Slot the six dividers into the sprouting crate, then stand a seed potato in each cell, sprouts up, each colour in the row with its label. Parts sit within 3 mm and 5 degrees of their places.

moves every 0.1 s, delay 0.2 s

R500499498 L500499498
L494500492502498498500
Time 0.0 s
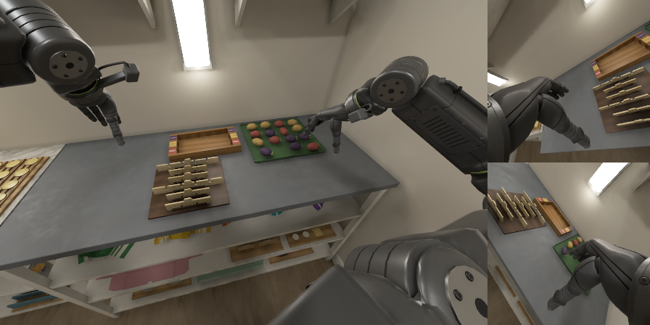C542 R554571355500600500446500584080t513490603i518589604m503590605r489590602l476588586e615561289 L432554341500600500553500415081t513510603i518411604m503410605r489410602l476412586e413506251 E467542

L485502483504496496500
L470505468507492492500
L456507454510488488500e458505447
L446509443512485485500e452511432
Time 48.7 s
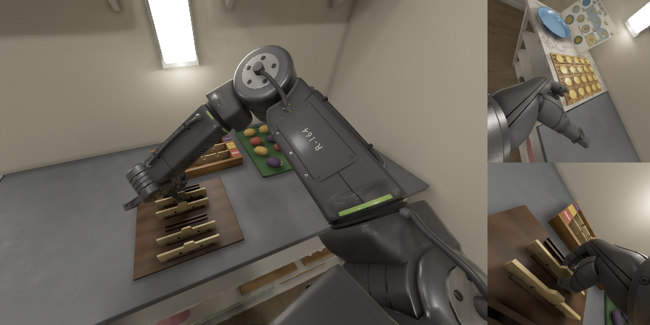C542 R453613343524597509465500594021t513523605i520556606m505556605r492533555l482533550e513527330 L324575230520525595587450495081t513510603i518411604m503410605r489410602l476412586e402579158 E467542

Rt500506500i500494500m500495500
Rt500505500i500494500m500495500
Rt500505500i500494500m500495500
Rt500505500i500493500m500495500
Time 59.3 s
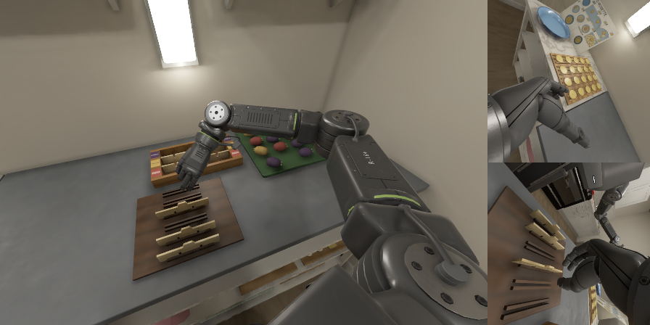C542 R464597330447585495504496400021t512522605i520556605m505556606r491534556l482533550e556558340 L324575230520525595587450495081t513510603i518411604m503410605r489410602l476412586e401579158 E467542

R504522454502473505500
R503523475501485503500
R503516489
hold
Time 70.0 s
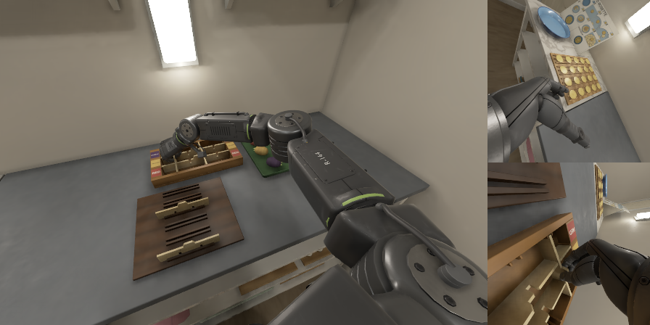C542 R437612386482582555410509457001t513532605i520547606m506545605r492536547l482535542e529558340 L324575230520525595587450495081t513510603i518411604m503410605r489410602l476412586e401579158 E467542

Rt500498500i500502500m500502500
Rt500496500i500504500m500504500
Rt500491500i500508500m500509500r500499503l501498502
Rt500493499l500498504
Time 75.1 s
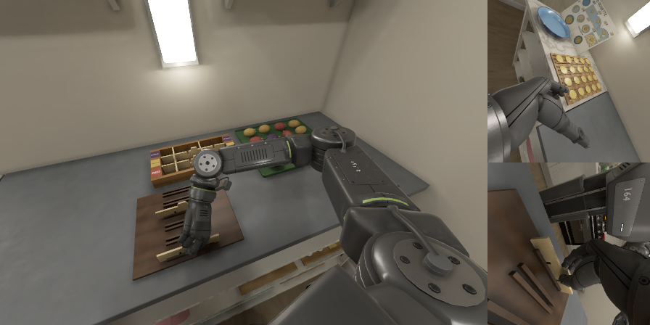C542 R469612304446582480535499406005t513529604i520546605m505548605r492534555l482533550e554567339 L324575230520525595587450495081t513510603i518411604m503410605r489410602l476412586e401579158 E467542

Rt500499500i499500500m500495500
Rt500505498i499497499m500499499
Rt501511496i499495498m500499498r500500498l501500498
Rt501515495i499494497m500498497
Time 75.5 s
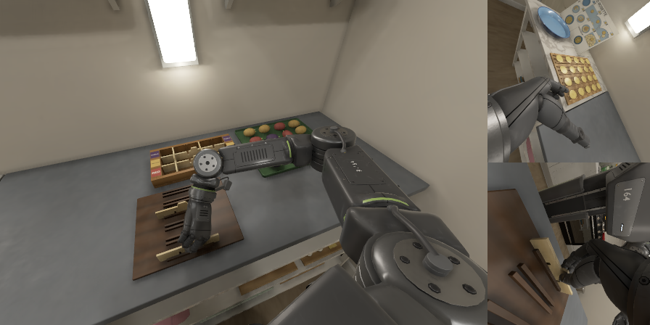C542 R469612304446582480535499406003t513529605i520545606m505544606r492534555l482533550e554567339 L324575230520525595587450495081t513510603i518411604m503410605r489410602l476412586e401579158 E467542

Rt501513496m500496498r500500497
R501495499t501511496i498493497l500500498
R501488499m499495498r500500498
R501475500m499494497r500500498l500500498
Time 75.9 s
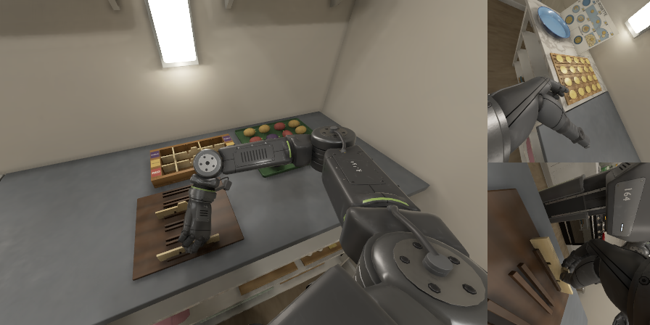C542 R469612304446582480535499406001t513532604i521545605m506546605r492534553l482533548e554567339 L324575230520525595587450495081t513510603i518411604m503410605r489410602l476412586e401579158 E467542

R501460501e499481502
R502453513501506500500r500500498l500501498e508477501
R503455533501516501500e518475499
R505465553500526501500m500495498r500500498l500501498
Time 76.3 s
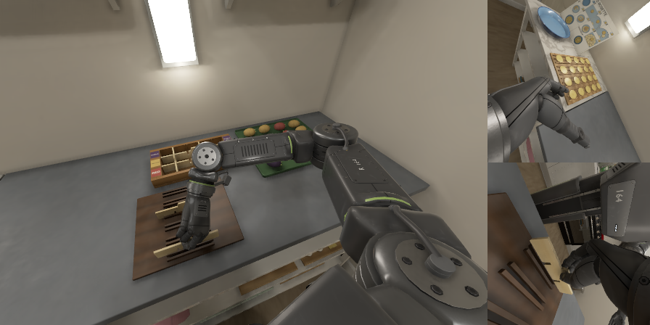C542 R468602305446582481533500406001t513532604i520545605m505545605r492534550l482534545e555562340 L324576230520525595587450495081t513510603i518411604m503410605r489410602l476412586e402579158 E467542

R506476568500532502500
R506485575501536502500
R506491578502538502500t502511496m499495497r499501499l500501499
R506494578502539502500e520493494
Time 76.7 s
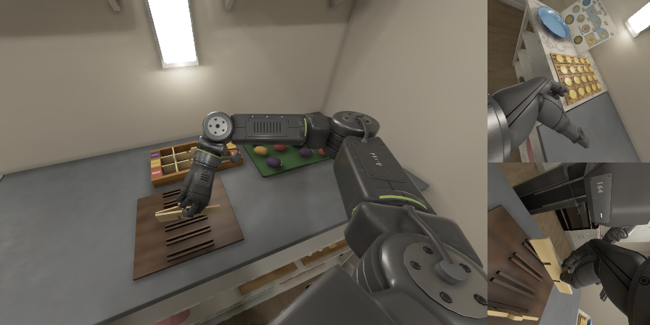C542 R469592323442581497506500400001t513532604i520544605m506545605r492534549l482535544e565557338 L324575230520525595587450495081t513510603i518411604m503410605r489410602l476412586e401579158 E467542

R506495579502539503500e515493495
R505497579502539503500
R505499580502539502500r500501499
R505501580502539502500
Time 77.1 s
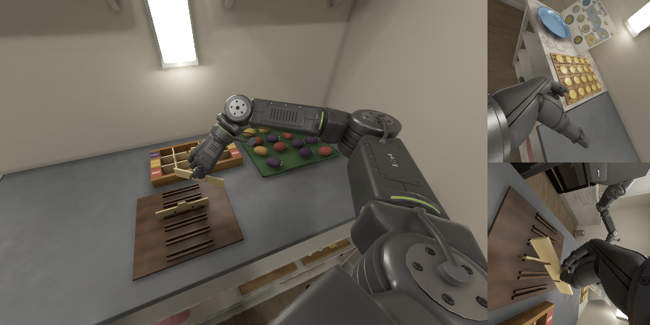C542 R471590350445580524462501408001t513532604i520545605m505545605r491534548l482535543e571555336 L324575230520525595587450495081t513510603i518411604m503410605r489410602l476412586e401579158 E467542

R504503580502539502500e492496504
R504506578502538502500e486496505
R503509576502537502500e481496506
R503515563503531502500
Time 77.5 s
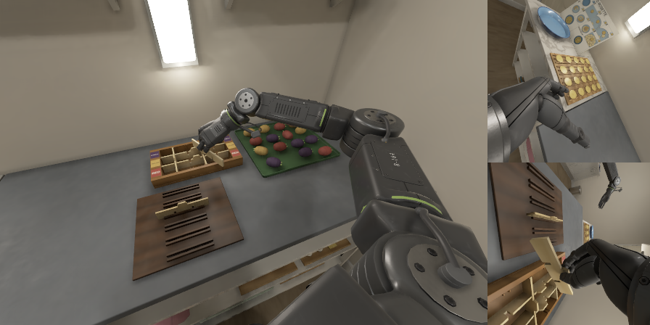C542 R473591382462579548422500438001t513532604i520545605m505545605r491535547l482535543e568554337 L324575230520525595587450495081t513510603i518411604m503410605r489410602l476412586e401579158 E467542

R502524541503521501500
R502525521502511501500
hold
R501508502501502500500
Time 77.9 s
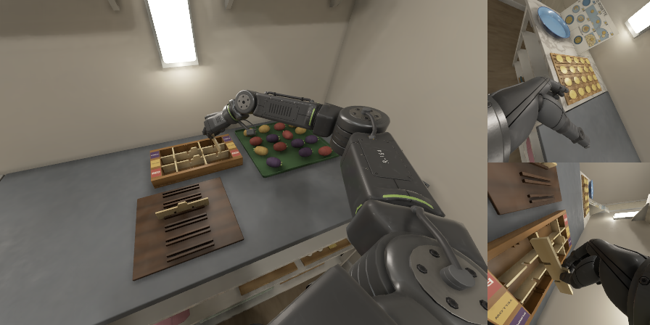C542 R474597399476578558407500462001t513532604i520545605m505545605r491535547l482535543e563556338 L324575229520526595587450495081t513510603i518411604m503410605r489410602l476412586e401579158 E467542

hold
hold
hold
hold
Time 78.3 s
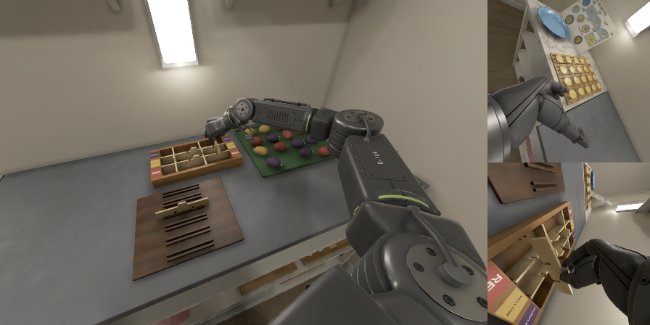C542 R474599400477577559407500464001t513532604i520545605m505545605r491535547l482535543e563556339 L324575229520525595587450495081t513510603i518411604m503410605r489410602l476412586e401579158 E467542

hold
R500502499500500501500
R499506499500500502500
R499508499
R499507499500499502500
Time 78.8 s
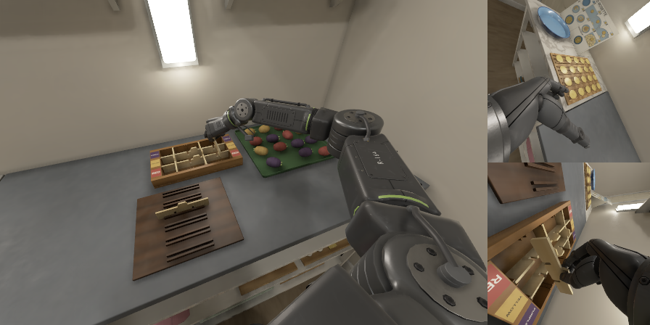C542 R474600400477577559407500464001t513532604i520545605m505545605r491535547l482535543e563557339 L324575230520525595587450495081t513510603i518411604m503410605r489410602l476412586e401579158 E467542

R500506498
R501504499
R501504499
R501504499
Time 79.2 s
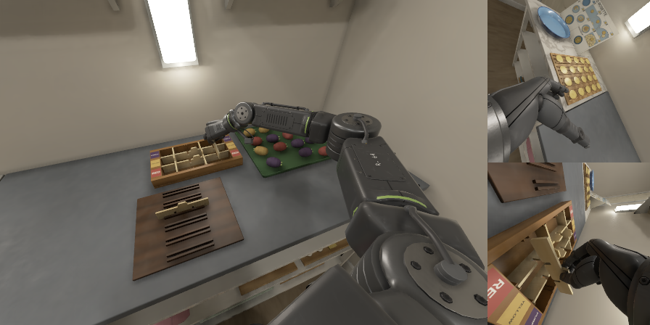C542 R473602399475577559407498463001t513532604i520545605m505545605r491535547l482535543e563559338 L324575230520525595587450495081t513510603i518411604m503410605r489410602l476412586e401579158 E467542

R501505499
R501505499
R501504500
hold
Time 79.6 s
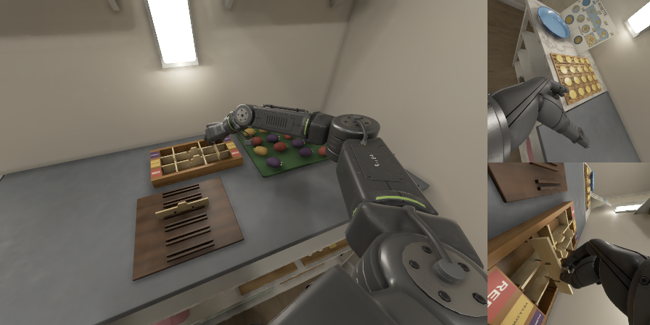C542 R473604399475577559407498463001t513532604i520545605m505545605r491535547l482535543e563560338 L324575230520525595587450495081t513510603i518411604m503410605r489410602l476412586e401579158 E467542

hold
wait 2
R502500499
R502500498499501501500
R503502498
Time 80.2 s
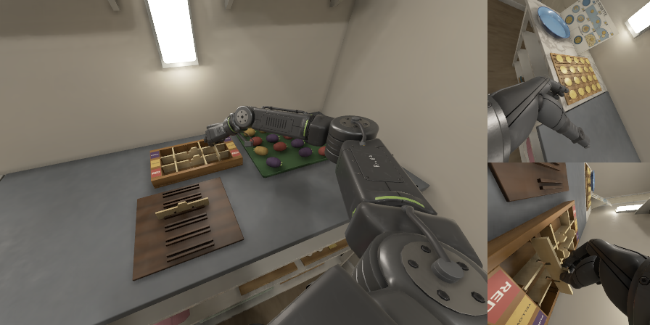C542 R473605399475577559407498463001t513532604i520545605m505545605r491535547l482535543e563560338 L324575230520525595587450495081t513510603i518411604m503410605r489410602l476412586e401579158 E467542

R502504499498501500500
R501506500497500499500
R500506501497500499500
R500507500497500499500
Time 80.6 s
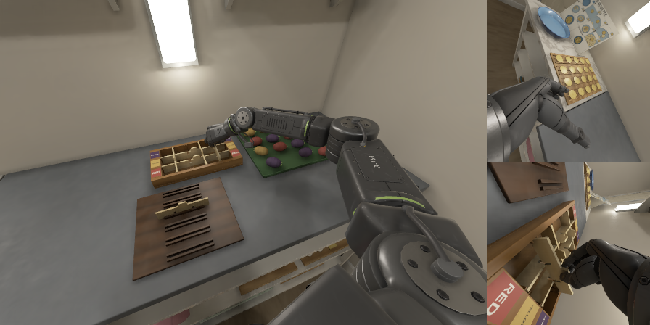C542 R474606399475578558407497464001t513532604i520545605m505545605r491535547l482535543e562561338 L324575230520525595587450495081t513510603i518411604m503410605r489410602l476412586e401579158 E467542

R501506500
R501506501498500499500
R501506501498500499500
R501507501498500499500
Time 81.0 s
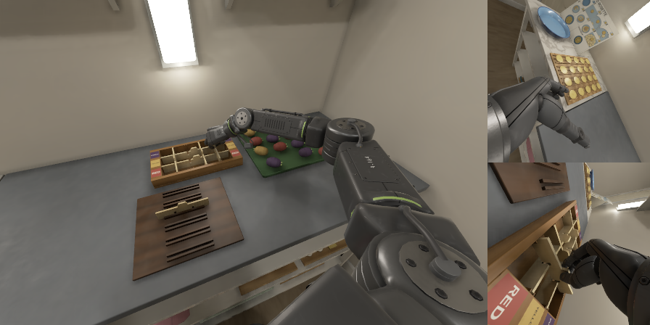C542 R473608400476580555407497464001t513532604i520544605m505545605r491535547l482535543e561562339 L324575229520525595587450495081t513510603i518411604m503410605r489410602l476412586e401579158 E467542

R501507500
R501507500499500500500
R501506500
R501506500499500500500
